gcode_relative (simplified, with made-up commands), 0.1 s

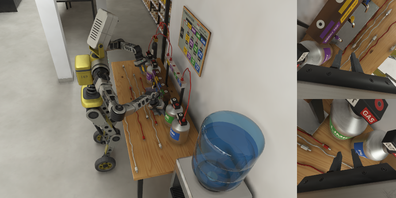R 454 -359 165, 46 -6 -89, 69 -60 40, 29. L 417 126 218, 26 -22 -94, -87 -47 -13, 26. Base. Camera 65 -1419 1321, 19 72 -67, 97 -22 4

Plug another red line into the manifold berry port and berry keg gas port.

T1 G91 G1 X-1.4 Y4.9 Z-7.9 A-1.7 B2.6 C2.7 S29.4
T2 G91 G1 X0.2 Y13.1 Z-11.5 A1.5 B0.5 C-2.0 S26.5
